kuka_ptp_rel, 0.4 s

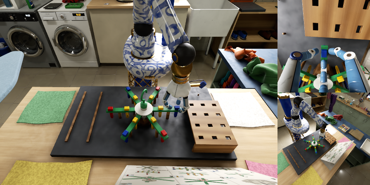R joints 8 34 31 102 -18 48 58, 507 141 99, -1 6 -100, 89 -46 -3, 33, tips 0 -24 147, 21 12 147, -22 13 146. Torso joints 531. Base. Camera 967 -8 614, -73 -2 -69, -2 100 -1

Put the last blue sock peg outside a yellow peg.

PTP_REL {A1 2.75, A2 -4.72, A3 1.34, A4 2.41, A5 2.19, A6 1.96, A7 -2.23}
GRIP(55.5)
SET_thumb({thumb_x 0.0, thumb_y -11.7, thumb_z 0.0})
SET_index({index_x 10.9, index_y 6.1, index_z 0.0})
SET_middle({middle_x -9.3, middle_y 4.7, middle_z -0.3})
